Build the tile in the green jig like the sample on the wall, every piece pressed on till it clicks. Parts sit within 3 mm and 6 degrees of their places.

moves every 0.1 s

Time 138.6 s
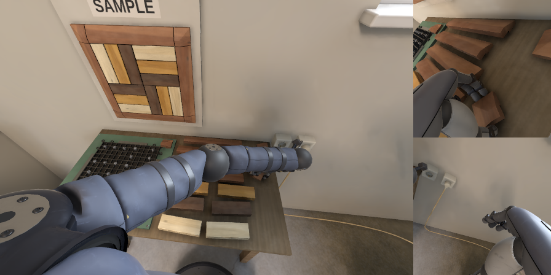C547 R615566267500600500542500591096t515488623i521606624m504606625r487607622l472604602e626550174 L556658345502600499583498445046t515483625i524422626m506423626r490460566l478461559e502587311 E524547

Lt500493500i500512500
Lt500497499i499499499m500502499
Lt501491499i499500499m500503499r500500498l501500498
L501502499t501491498r500500497
L500492499i500503500m500505499r500500497l501500497
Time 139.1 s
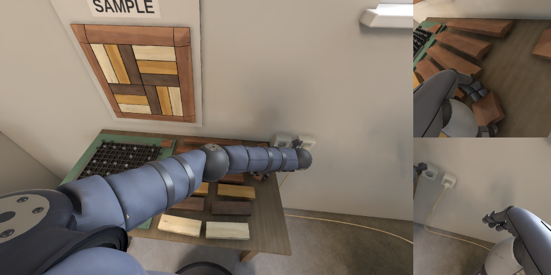C547 R615566267500600500542500591096t515488623i521606624m504606625r487607622l472604602e626550174 L556658345502600499583498445045t515483624i524422625m506423625r490460564l479461558e502587311 E524547

L499481500t500493499r500500497
L493473502500503500500m500506499r500500497l500500498
L484473504500506500500r500500497l500500498e473488528
L471481508500511500500e459486535
L460491511500515500500t500492499r500499498l501499498e448492534
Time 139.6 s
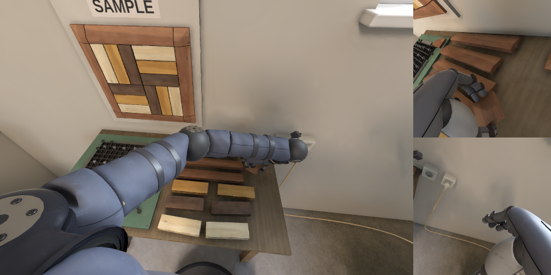C547 R615566267500600500542500591096t515488623i521606624m504606625r487607622l472604602e626550174 L547647348502600499576498435045t515483624i524423626m506423625r490460560l479460554e490582323 E524547

L454498512499518500500e442494530
L454499512499518500500
L454500512500518500500r500499499l500499499
L454500511500518500500
L454500512499518500500
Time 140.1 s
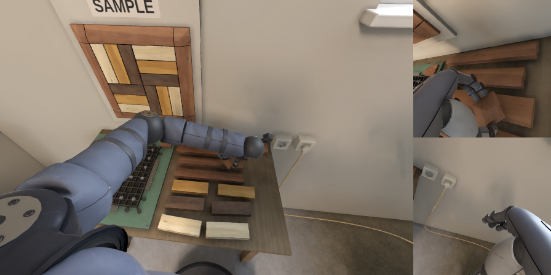C547 R615566267500600500542500591096t515488623i521606624m504606625r487607622l472604602e626550174 L522646354502600498550497413045t515483624i524423626m506423625r490459558l479459553e459579335 E524547

L454500512499518500500r499499499
L454500512500519500500
L454499512500519500500
L451500513500518500500
L449500514500517500500e442483486
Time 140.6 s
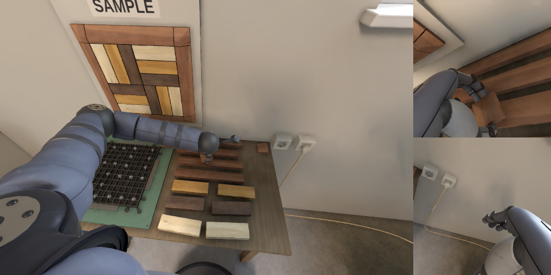C547 R615566267500600500542500591096t515488623i521606624m504606625r487607622l472604602e626550174 L497646361501600497518497402045t515483624i524423626m506423625r490458558l478459552e427573334 E524547

L448500514500516500500e444481482
L448499514500515500500e446482477
L448500514500514500500e451484474
L448500513500513500500e456485472
L448500513500511500500e461486471
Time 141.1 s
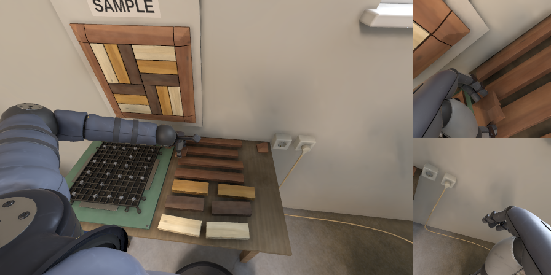C547 R615565267500600500542500591096t515488623i521606624m504606625r487607622l472604602e626550174 L469646369500600497491497400045t515483624i524423626m506423625r490458558l478459552e399564322 E524547

L448500514500510500500e465485471
L447500514500508500500
L448500514500507499500
L448500514500505499500
L448500514501504500500
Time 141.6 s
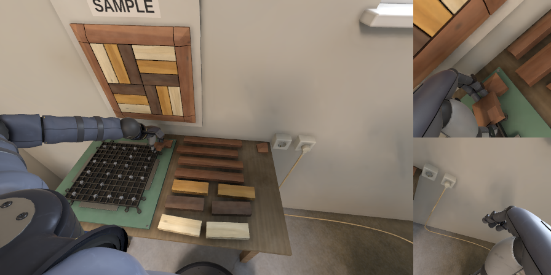C547 R615565267500600500542500591096t515488623i521606624m504606625r487607622l472604602e626550174 L441646377500600497478497403045t515483624i524423626m506423625r490458558l478459552e385558308 E524547

L448500514
L448500514500501500500
L448500514
L447500514500499501500
L447500514500498501500
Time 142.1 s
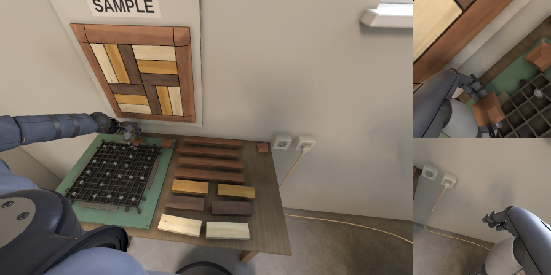C547 R615565267500600500542500591096t515488623i521606624m504606625r487607622l472604602e626550174 L412646385500600497477497403045t515483624i524423626m506423625r490458558l478459552e379555301 E524547

L448500514500497500500
L448500514500496500500
L448500514500496501500
L449500514500497501500
L449500513500497500500
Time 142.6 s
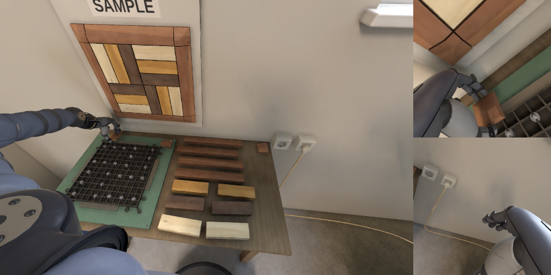C547 R615565267500600500542500591096t515488623i521606624m504606625r487607622l472604602e626550174 L384646393499600497484497401045t515483624i524423626m506423625r490458558l478459552e380557302 E524547

L449500513501497500500e510509515
L451500513501497500500
L463500512501497500500
L475504507
L487503503500499501500
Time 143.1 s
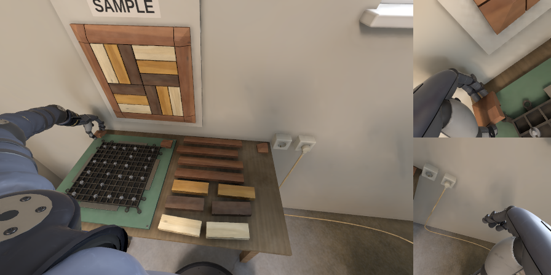C547 R615566267500600500542500591096t515488623i521606624m504606625r487607622l472604602e626550174 L365648398500600497488497401045t515483624i524423626m506423625r490458558l478459552e387564310 E524547

hold
hold
hold
hold
L501507501500501501500
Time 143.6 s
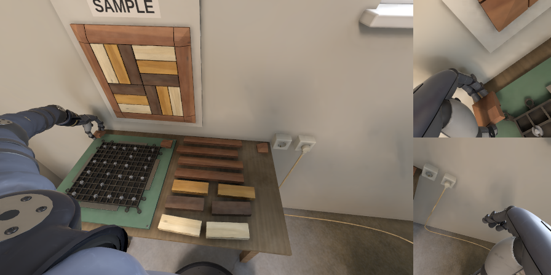C547 R615566267500600500542500591096t515488623i521606624m504606625r487607622l472604602e626550174 L364648398499600497489497401045t515483624i524423626m506423625r490458558l478459552e388565310 E524547

L501513501501502501500
L501515501e507516502
L500513500e506515502
L500510499e505511502
L500506500t500494500i500502500m500504499e504508502
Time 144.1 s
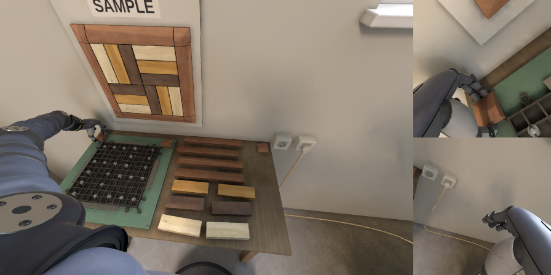C547 R615566267500600500542500591096t515488623i521606624m504606625r487607622l472604602e626550174 L364654398499600498487498401045t515483624i524423626m506423625r490458558l478459552e391572312 E524547

L500504500t500498500i500501500m500501500
Lt500501500i500499500m500499500
Lt500502500i500497500m500498500
Lt500503500i500496500m500496500
Lt500504500i500495500m500496500
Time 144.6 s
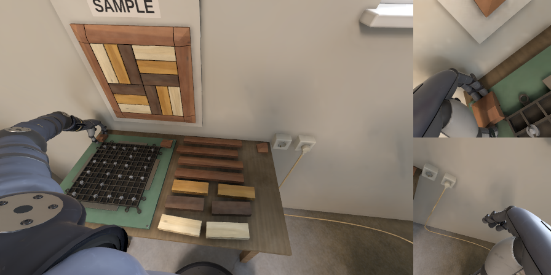C547 R615565267500600500542500591096t515488623i521606624m504606625r487607622l472604602e626550174 L365655398499600498487498401051t515486625i524420626m506420625r490458558l478459552e392573312 E524547

Lt500504500i500494500m500495500r500500502l500502502
Ll500501504
Li499497500m500497500r500501506
Li499500500l500500503
L500498500i500501500r500501504
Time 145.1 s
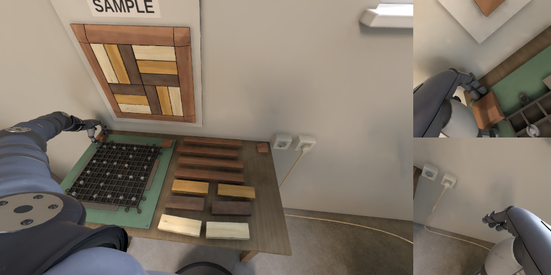C547 R615565267500600500542500591096t515488623i521606624m504606625r487607622l472604602e626550174 L365655398499600498487498401059t515490625i523415626m506416625r490459564l478460557e392573312 E524547

L500491499500500501500r500500502l500500502
L499483496500500502500r500500502
L497482486500500505500i500501500m500501500l501500501
L495487477501500508500
L496496477501500508500l501501501
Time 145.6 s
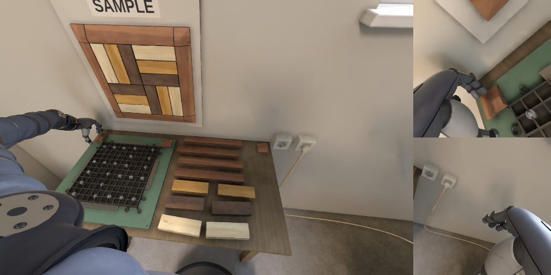C547 R615565267500600500542500591096t515488623i521606624m504606625r487607622l472604602e626550174 L362648392490599499487498401058t515490625i524417626m507416625r490459566l479460559e382562304 E524547

L498504484501500506500
L500511493
L500514499
L500517499
L500519498
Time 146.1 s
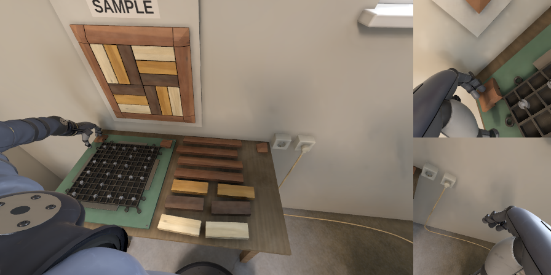C547 R615566267500600500542500591096t515488623i521606624m504606625r487607622l472604602e625550175 L361651390486599502488501401062t515490625i523410625m506416625r490459566l479461559e380560302 E524547

L499517497i500507500
Li501511501
Li501513501
Li501514501
L500514497i501516501
L500517497i501517500
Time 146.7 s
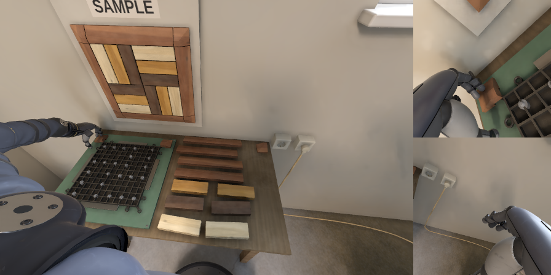C547 R615566267500600500542500591096t515488623i521606624m504606625r487607622l472604602e625550175 L361652391486599504489503401062t515490625i523409625m506417625r490459566l479461559e380561302 E524547

L500519497i500518500
Li500519500
Li500519500
Li500520499
Li500521499
L500517495t500499500i500514500m500501500
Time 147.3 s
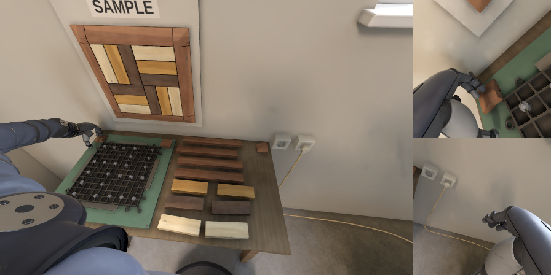C547 R615566267500600500542500591096t515488623i521606624m504606625r487607622l472604602e625550175 L361652391487599505489504401060t515490625i524412625m506417625r490459566l479461559e380561303 E524547

L500507495t500497500i500505501m500502500
L501496495t500493500m500504500r500500497l500500498
L506486496m500503499
L515479495497501499500t500495499i500507500m500503499r500500497l501500497
L533484494500500498500t500504500m500498500r500500502l500500502
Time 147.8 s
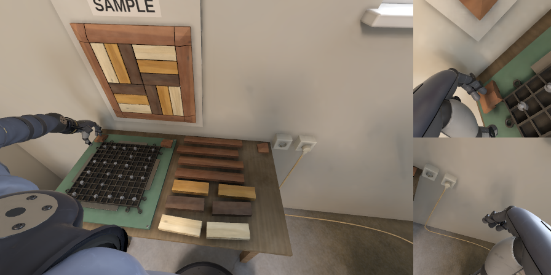C547 R615565267500600500542500591096t515488623i521606624m504606625r487607622l472604602e627550174 L365647388487599501487499401049t515483624i523417626m506421625r490460563l479461557e379556298 E524547

L548493493501499497500r500500502l500500502
L555500493501499496500r500500502
L555501494501498496500r500500501
L556501493501498496500m500499500
L556499493502498496500
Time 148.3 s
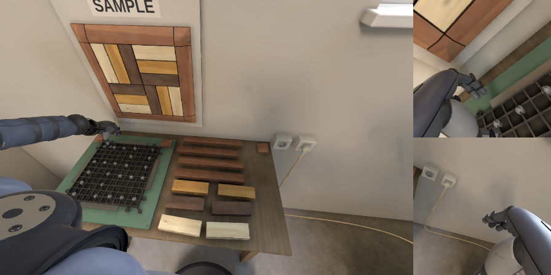C547 R615565267500600500542500591096t515488623i521606624m504606625r487607622l472604602e626550174 L393646384493600502490502401055t515488625i523418626m506418625r490460566l478461559e376553295 E524547

L556500492502499496500
L556500492502499496500
L555501493501498496500
L555501493501498496500
L556501493502499497500
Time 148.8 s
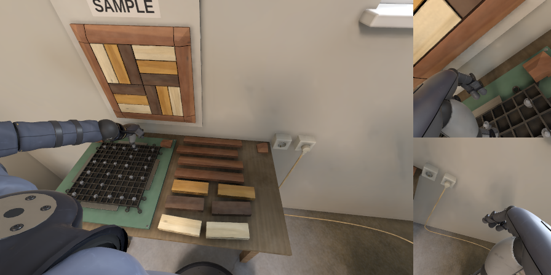C547 R615565267500600500542500591096t515488623i521606624m504606625r487607622l472604602e626550174 L424645380500600506493506400055t515488625i523418626m506418625r490460566l478461559e379557299 E524547

L556500494502499497500
L555500495502499496500
L555500495502499496500
L555501495501498496500e521517523
L556501496501498496500e524518524
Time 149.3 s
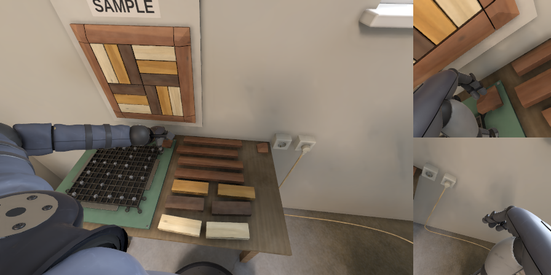C547 R615565267500600500542500591096t515488623i521606624m504606625r487607622l472604602e626550174 L454646377506599509496509401055t515488625i523418626m506418625r490460566l478461559e387565310 E524547

L556500498502499497500e527519524
L556500497502499497500e530519524
L556500498502499496500
L556500499502499496500
L556500499502499497500
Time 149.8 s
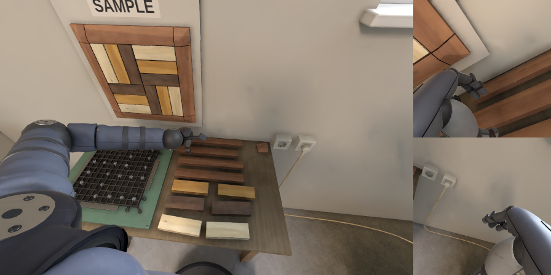C547 R615565267500600500542500591096t515488623i521606624m504606625r487607622l472604602e626550174 L484645376513598513499513401055t515488625i523418626m506418625r490460566l478461559e404576322 E524547

L556500499502499497500
L556500500502499496500e544517516
L556500501502498496500e546514515
L556500502503498497500e548514512
L556501502503499497500e549514508
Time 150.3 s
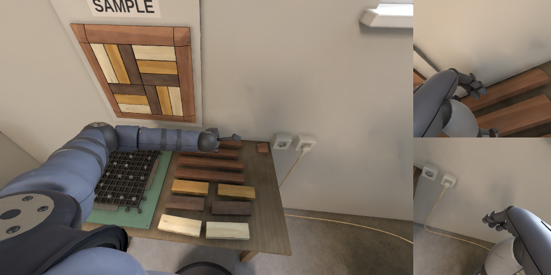C547 R615565267500600500542500591096t515488623i521606624m504606625r487607622l472604602e626550174 L515646376518597517502517401055t515488625i523418626m506418625r490460566l478461559e428585330 E524547

L555500502502499496500e549511505
L555500502502499496500e550510502
L555499502503499497500e552508500
L556500502503499497500e553506497
L556500502502498496500e554504493
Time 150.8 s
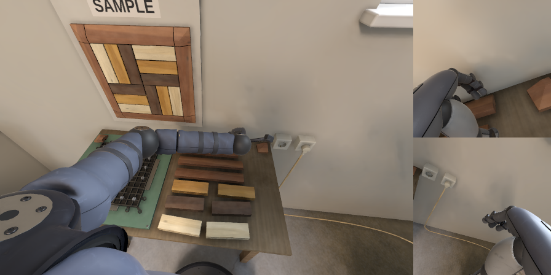C547 R615565267500600500542500591096t515488623i521606624m504606625r487607622l472604602e626550174 L545646377524595521505520402055t515488625i523418626m506418625r490460566l478461559e456590330 E524547

L555500502502498496500e555503489
L554500502502499497500e555500485
L550502502503499497500e553498482
L537506502
L522509501501499498500
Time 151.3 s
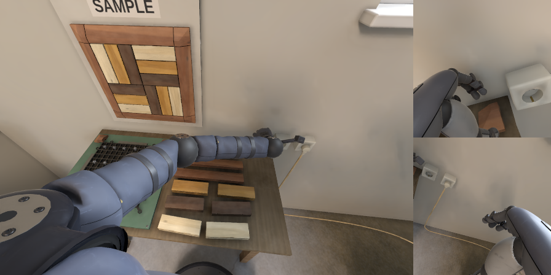C547 R615566267500600500542500591096t515488623i521606624m504606625r487607622l472604602e626550174 L572647378528593525509523403055t515488625i523418626m506418625r490460566l478461559e484590322 E524547

L509507501
hold
hold
hold
hold
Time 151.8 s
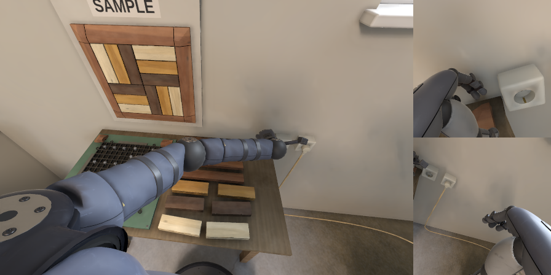C547 R615565267500600500542500591096t515488623i521606624m504606625r487607622l472604602e626550174 L575649378529592525510523403055t515488625i523418626m506418625r490460566l478461559e487590320 E524547

hold
L500508502
L500516503501501500500
L500516501
L501511498500500500500
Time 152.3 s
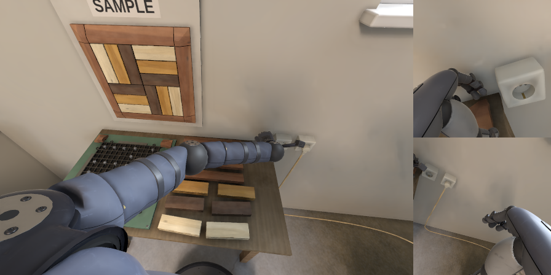C547 R615566267500600500542500591096t515488623i521606624m504606625r487607622l472604602e626550174 L575653379529592526509524403055t515488625i523418626m506418625r490460566l478461559e489592318 E524547

L500506493
L498503488
L497503483
L497502480m499503500
L497502478m499504500
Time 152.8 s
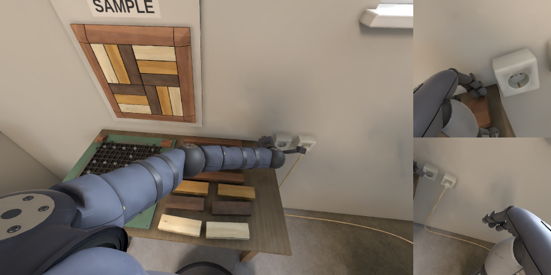C547 R615566267500600500542500591096t515488623i521606624m504606625r487607622l472604602e626550174 L574655372529592526509524403057t515488625i523418626m507415625r490460566l478461559e487595317 E524547

L497502478m499505500e492504502
L498502478
L498502479m499506501
L497503480
L497503482m500506500
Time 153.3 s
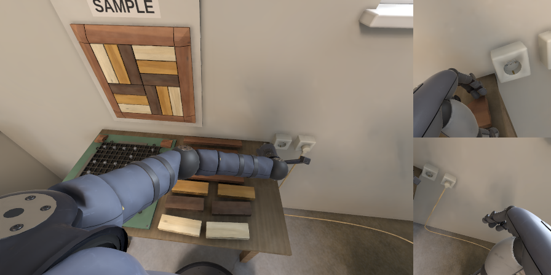C547 R615566267500600500542500591096t515488623i521606624m504606625r487607622l472604602e626550174 L573655362529592527509525404057t515488625i523418626m506415626r490460566l478461559e483597318 E524547

L498503488
Lm499507499
Lm499507499
hold
L500501499
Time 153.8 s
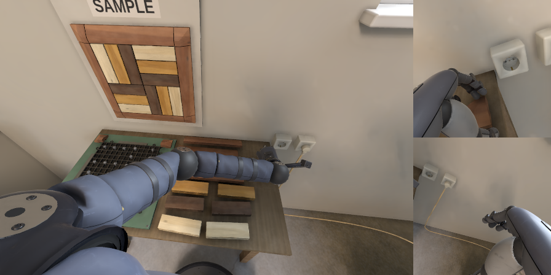C547 R615566267500600500542500591096t515488623i521606624m504606625r487607622l472604602e626550174 L572655359529592526509525404056t515488625i523418626m506417625r490460566l478461559e482598318 E524547

L499494499499502501500m499506500
L499488499499504501500
L499487501498509501500m500501500e488490513
L498492502498514503500m501496500
L497496503498517504500m501495500
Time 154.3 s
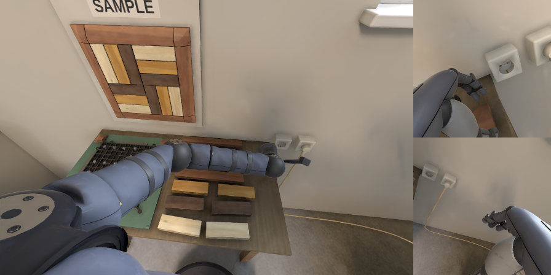C547 R615566267500600500542500591096t515488623i521606624m504606625r487607622l472604602e626550174 L572650359529594520493523403054t515488625i523418626m506420625r490460566l478461559e477595322 E524547

L498498502498518503500
L498498502498518503500
L498498502499518504500
L498499502499518504500e488487511
L498500502499517504500
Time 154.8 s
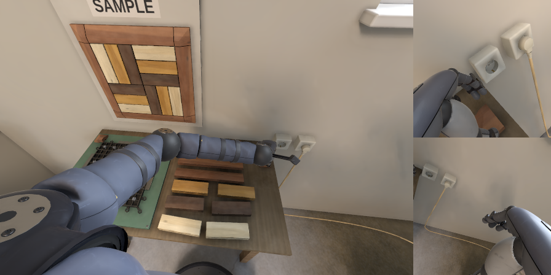C547 R615566267500600500542500591096t515488623i521606624m504606625r487607622l472604602e626550174 L571650359527596508460519410055t515488625i523418626m507418625r490460566l478461559e469590328 E524547

L498499502499517504500
L498499502500518504500
L498500501500518503500
L498500501500518503500
L498500501500518504500e501480508
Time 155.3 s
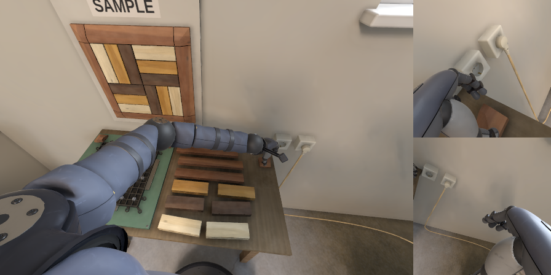C547 R615565267500600500542500591096t515488623i521606624m504606625r487607622l472604602e626550174 L570650360521598500431515429055t515488625i523418626m507418625r490460566l478461559e466583332 E524547

L499499502501517504500
L499499501501517504500
L499500500501518504500
L499499501502518503500
L498499501502518503500
